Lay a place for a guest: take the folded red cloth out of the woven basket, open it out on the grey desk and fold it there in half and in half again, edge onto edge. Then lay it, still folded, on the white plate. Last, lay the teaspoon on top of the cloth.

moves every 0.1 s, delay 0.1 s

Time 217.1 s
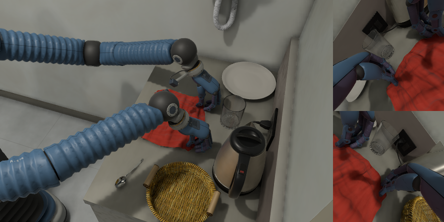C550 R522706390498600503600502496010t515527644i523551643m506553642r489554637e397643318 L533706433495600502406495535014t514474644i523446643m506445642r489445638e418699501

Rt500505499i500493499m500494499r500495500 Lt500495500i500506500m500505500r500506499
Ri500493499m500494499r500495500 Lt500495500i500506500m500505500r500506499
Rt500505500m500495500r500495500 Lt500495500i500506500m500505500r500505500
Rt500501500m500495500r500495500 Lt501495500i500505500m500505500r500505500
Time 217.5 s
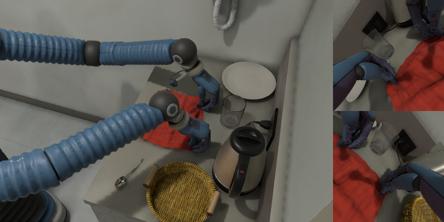C550 R522706390498600503600502496000t515532644i524544643m506546642r489547638e397643318 L533706433495600502406495535003t514471644i523454643m506452642r489454637e418699501

Rt500505500i498496498m500500499r500496500 Lt501495500m500505500
Rt501510499i498494497m500499498 Li500502499
Rt501514499i497493497m500498498
Lt500497500i499503498m500501499
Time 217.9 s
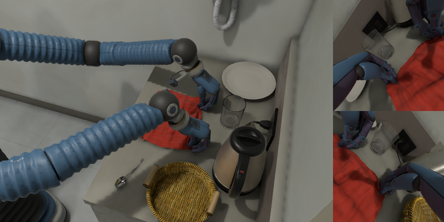C550 R522706390498600503600502496000t514532644i524543643m506545642r489542638e397643318 L533706433495600502406495535000t515470644i523458643m506458643r489459637e418699501

Lt501492500i498505498m500502498
Lt501488499i498506497m500503498
Li498506497
hold
Lt501489499
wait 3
R497495500 L497496500
R495491501499501499500e500503505 L496491500500500499500
R493483502498501498500 L494483501499501497500t501489499m500504498
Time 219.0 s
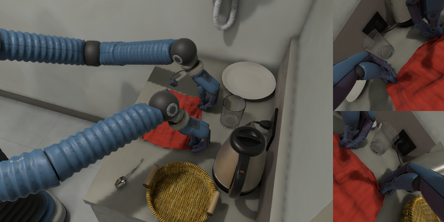C550 R522706390498600503600502496000t514533644i523543643m506545642r489542638e397643318 L532706433495600502406495535000t514468644i523459642m506458642r489459637e418699501

R491478502498500497500 L492478502499501497500
R491479501498500497500 L492480503499501497500
R493487501 L494486501
R497493501 L497493501
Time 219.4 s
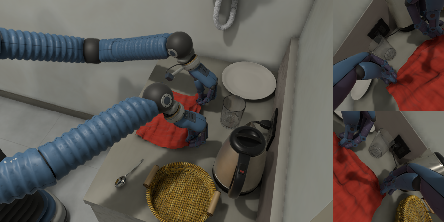C550 R520699391502600500600498495000t514533644i523543643m506545642r489542638e397639314 L530699434499600500407499536000t514467644i523459642m506458642r489459637e417698504

hold
hold
hold
R497497500 L498497499
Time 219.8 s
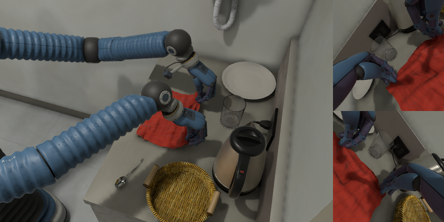C550 R519698391502600500600498495000t514533644i523543643m506545642r489542638e397638313 L530698434499600500407499536000t514467644i523459642m506458642r489459637e417698504

R494494501500500499500 L495494500500500499500
R489491503500500498500 L490491502
R481485506500500497500 L482486506499501497500
R473481509500501497500 L475482508498501496500
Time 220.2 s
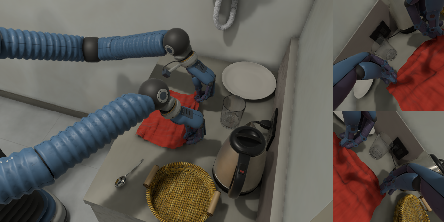C550 R517696392503600500600497495000t514533644i523543643m506545642r489542638e397637311 L528697434500600500407500536000t514467644i523459642m506458642r489459637e416697505

R466480511500501497500 L469480510498501496500
R463482512500501496500 L466483511498501496500
R462488513500500496500 L464488512498501496500
R461493514499500497500 L463493512499501497500
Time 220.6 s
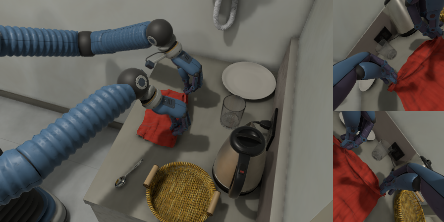C550 R505689396509600500599491494000t514533644i523543643m506545642r489542638e395631302 L516690438507600497408507538000t514467644i523459642m506458642r489459637e408697516

R461499514499501497500 L463498512499501497500
R461504514500501497500 L464503512498501496500
R463511512500500497500 L466510511498502496500
R467516510500500496500 L469515510498502496500
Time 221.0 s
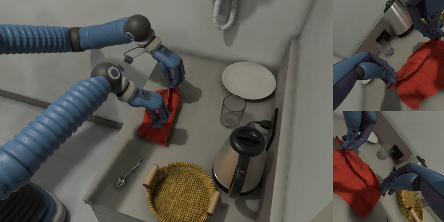C550 R489689402515599499599485493000t514533644i523543643m506545642r489542638e394628296 L501689443513599495409514539000t514467644i523459642m506458642r489459637e394701525

R475520508500501496500 L476519508498501496500
R482520507500501497500 L483520506499501497500
R488517504499500498500 L490516503499501497500
R492512502499500498500 L494510501
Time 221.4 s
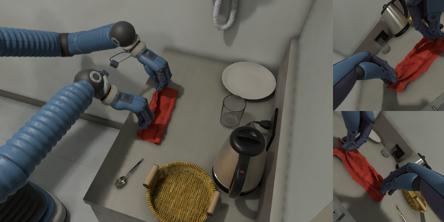C550 R478697406520598499598480492000t514533644i523543643m506545642r489542638e394632295 L491697446519598492411520540000t514467644i523459642m506458642r489459637e379710528

R496505501 L496504500
L498500500
hold
hold
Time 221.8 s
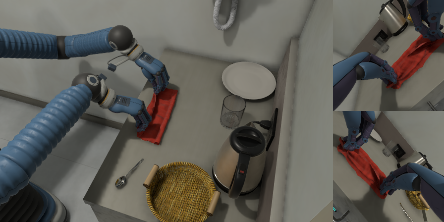C550 R476700406522597498597478492000t514533644i523543643m506545642r489542638e394633295 L490701447520598491411522540000t514467644i523459642m506458642r489459637e375713528

hold
R500501499500501500500 L500500499
R502503497500502500500 L502502499500499499500
R505505497500502500500 L504505498500498499500
R506506496500503499500 L505506498500498500500
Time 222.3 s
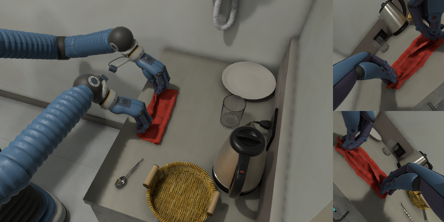C550 R477702406522598498597478490000t514533644i523543643m506545642r489542638e394634295 L491702447521597491411523540000t514467644i523459642m506458642r489459637e375714527

R505505496 L505506498
R504503497500502500500 L503504499500499500500
L501501499
R499499500
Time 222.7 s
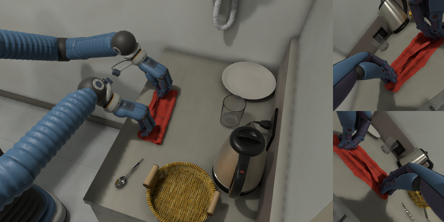C550 R480705405522598497597478487000t514533644i523543643m506545642r489542638e394636297 L493705446520598492410522538000t514467644i523459642m506458642r489459637e375715526

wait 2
Lr500499500
Rt501506500i499500498m500502499r500505500 Lt501495500i500499499m500498499r500494501
Rt501496501i500511499m500511500r500513500 Lt501505501i501487500m500488500r500487501
Rt501488501i501517500m500514500r500516500 Lt501512501i500483500m500487499r500482501
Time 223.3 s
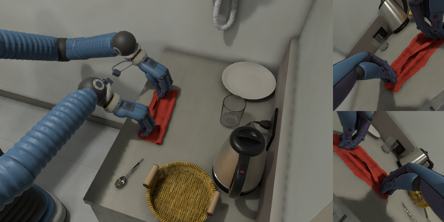C550 R480705405522598497597478487000t514533644i523544643m506546642r489543637e394636297 L493705446521597492410522538000t514466644i523458642m506457642r489456637e375715526

R499498499t501486501i500516500m500513501r500510499 Lt500514501i500484501m500485501r500489499
Rt500491500i500509500r500509500 Lt500511500i499490501m500490501r500492499
Rt500497500m500503500 Lt500508499
hold
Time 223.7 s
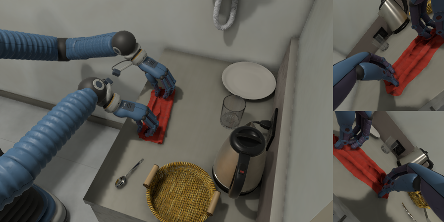C550 R480705405522597497597478487025t515521645i523562642m506561642r489559637e394636297 L493705446521597492410522538023t515477645i523439642m506439642r489440637e376715526

Rt499499499
Lt500504500
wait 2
Rt500498500
R499497500t500501500i500498500m500498500r500498500 L499499499t500501500i500503500m500503500r500501500
R499492500501499501500t500502500i500499500m500499500r500495500e501506503 L499495499500500501500t500496500i500504500m500504500r500503500
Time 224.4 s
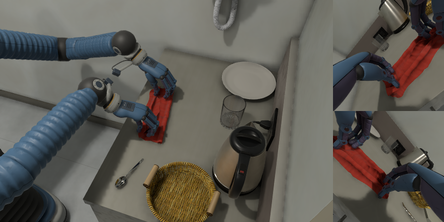C550 R480705405522598497597478487026t515521644i523562642m506562642r489563637e394636297 L493704446521598492410522538028t515481645i523437643m506437643r489437637e376715526

R500486500501498503500t500506500i499497499m500499499r500495500e500510501 L499490498501500503500
R504481497501497507500t501511500i499495498m500498499r500496500e500511501 L501484495503502507500t500499500r500503500
R509479495501496511500t501511500i499494498m500497499r500497500e501506504 L503482491505503510500t500496500i500504499m500503499r500505500
R516486493501494514500t500499500i501503501m500501501r500502500 L506488485506503513500t500498500i500500499m500500499r500500501
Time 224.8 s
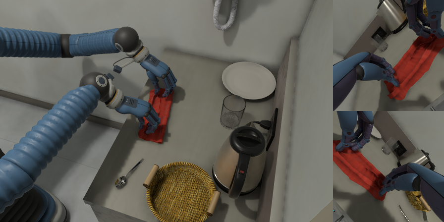C550 R481699404515599498598485490013t515530644i522557641m506560641r489557637e394638296 L494701445513599494409514540022t515478645i523441643m506441642r489441637e381710527

R521496493501494515500t499492500i501502502m500500501 L507496482507504514500m500499500r500498500
R518507494501495512500 L506505485505503510500
R511515497501497507500i500499500 L502512491503502506500
R504515498 L499513495
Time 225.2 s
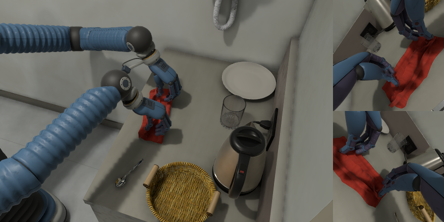C550 R488700402495600500600505498019t515525645i523559642m506559642r489559637e395639299 L496702439496600502410495544020t515476645i523441642m506441642r489440637e396699525

R500512498500500500500 L499508498
R498508499 L499506499
R498505500 L499504500
R499502500
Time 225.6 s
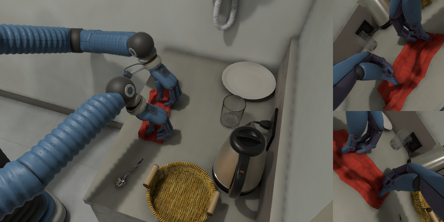C550 R489706402494600500600506499020t514524644i523558642m506559642r489559637e395642300 L496706438495600503411494545020t515476645i523441642m506441642r489440637e396700524

hold
L499500499
hold
Rt501500500
Rt501498500i500502500m500502500r500502500 Lt500502500i500498501m500498500r500498500
R497499499t501494500i500506500m500505500r500506500 L498499501t500506500i500494501m500494500r500495500
R496499500t501489500i500509500m500508500r500509500 L497499501t500511500i500490501m500491500r500492500
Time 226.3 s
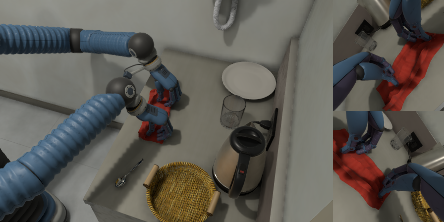C550 R489706402494600500600506499020t514524644i523559642m506560642r489560637e395643301 L496706438495600503411494545020t515476644i523441642m506441642r489440637e396700524

R495499500t501485499i500511500m500510500r500510500 L496500501t500516499i501486500m500489500r500490500
R495499500500500499500t500483498i500512500m500511500r500510500 L495500501t500517498i501483500m500486500r500489500
R495499499t500482497i500515500m500513500r500510500 L495499502500500499500t500517498i501480500m500484500r500489500
R496499499500500499500t500482497i500517500m500515500r500510500 L496499501t500511498i500479499m500483499r500490500
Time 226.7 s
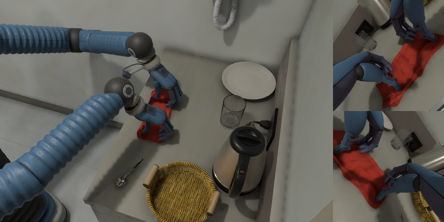C550 R487706402494600500600506499047t516509644i523571641m506571642r489572638e395642300 L495706439495600503411494545049t515493644i523429641m506428642r489427637e394700525

R496499499t500489498i500518500m499517500r500511500 L496500501t500506499i500480499m500483499r500490500
R495499500t499497499i500515500m499515500r500509500 L496500501500500500500t500503499i500485499m500487499r500492500
R495500500t499502500i500510500m499510500 L496499502
R495500500500500500500 L496499502500500500500t500501500i500498501m499498501
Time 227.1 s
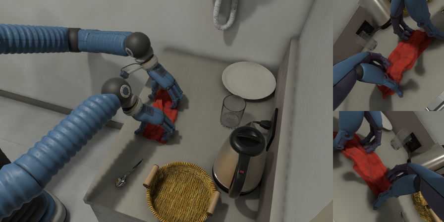C550 R486706402496600500600504499083t515493641i523592641m506591641r489586638e394642298 L493706440496600502411496545083t515504642i523404640m506406640r489414637e393701526

R495500500500500499500t500501500i500501500m500501500 L496499501i500502501m499501501
R495500500i501498501m500498501 L496499501500500500500i500505501m499504502
R495499500i501495501m500496501 L496500501i500507501m500506502
R495499499i501494501m501495501 L495500502500500500500i500507501m500506501
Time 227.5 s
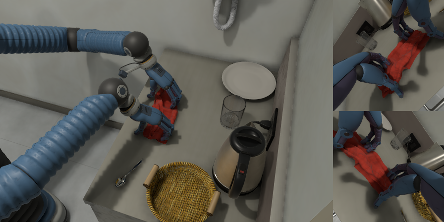C550 R485706402497600500600503499084t515496642i523596641m505595641r489588638e394642297 L492706440497600502411496545085t515504642i523404641m506405641r489412637e391701527

R495500499500500500500i500494501m501495501 L495500502i500506501m500506501
R495500500i500495500m500495501 L496500502500499500500i500505501m500505501
R495500500i500496500 L496500501i501504501
R495500500i500497500m500497500 L495500501500500500500i501503500m500502500
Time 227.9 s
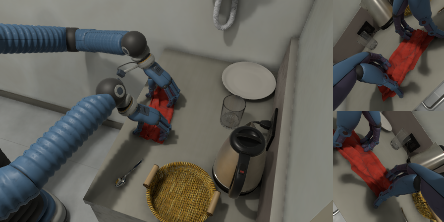C550 R483706402498600500600502499077t515496642i523589642m506589642r489588638e394642296 L491706441498600501411498545078t515505642i523412642m506412642r489412637e390702528

R495500499500500500500i500498500m500498500 L495500501
R496500499 L496500501
R497499499 L497500501
Lm501501500
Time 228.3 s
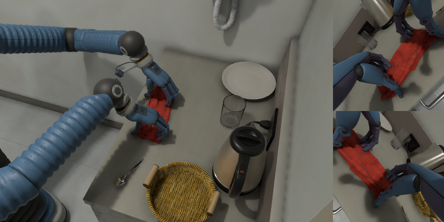C550 R482706402498600500600502499075t515496642i523586642m506586642r489588638e394642295 L490706441499600501411498545076t515505642i523414642m506414642r489412637e388702528

hold
hold
Li499500500m500500501
R498497500r500499500 L499497500t500499500
R498492500 L499492500
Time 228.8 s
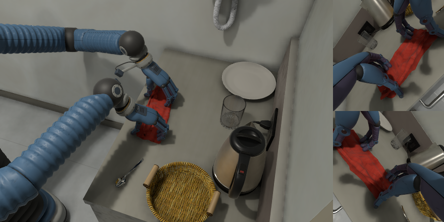C550 R482706402498600500600502499074t515496642i523586642m506586642r489588638e394642295 L489706442499600501411498545075t515505642i523414642m507414642r489412637e388702528

R499487501t500503501i500496500m500496500r500497500 L499487500t500497500i500504500m499504500r500504500
R499483502t500507501i500493500m500493500r500494500 L500482501t500495501i500507500m499507499r500507500
R499485504500501500500t500510502i500491500m500491500r500491500 L500484504500502500500t500492501i500510500m500510499r500510500
R500489507t500511501i500490500m500490500r500490500 L502488506500504500500t500490501i500510500m500510500r500510500
